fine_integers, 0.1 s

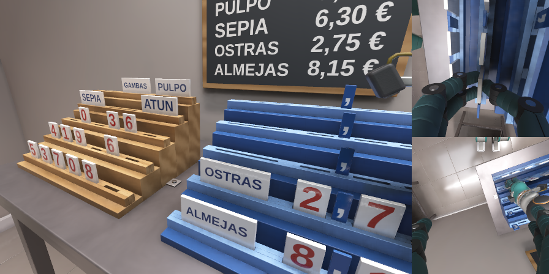R 422 -121 417, 0 0 -100, 0 100 0, 126, tips 0 -75 146, 12 74 147, -12 74 147. L 428 14 96, -9 -3 -100, 96 28 -10, 0, tips 0 8 144, 12 -7 146, -12 -7 146. Base. Head 45 19. Camera 174 66 221, 67 67 -32, 71 -71 0
42191,-12133,41698,10,-31413,-53,12610,0,-7489,14558,1152,7363,14674,-1151,7364,14674,42775,1357,9630,-18476,-24628,1185,0,0,837,14406,1152,-699,14628,-1151,-709,14600,0,0,0,7840,3244

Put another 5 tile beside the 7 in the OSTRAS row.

42204,-12132,41680,10,-31408,-52,12610,0,-7487,14560,1152,7360,14675,-1151,7360,14675,42767,1340,9174,-18480,-24639,1180,11,0,-1872,12708,1152,1696,13326,-1152,1673,13216,-1,10,0,7834,3243
